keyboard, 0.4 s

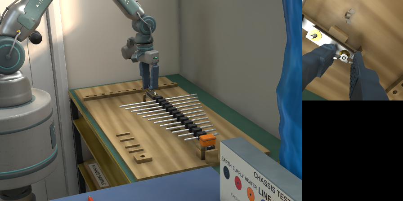R -43 611 1919, 1 100 0, -63 1 78, 30. Base. Camera 707, -2 33 94, 100 5 0

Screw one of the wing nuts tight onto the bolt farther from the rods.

> d8 w3 e33 x9
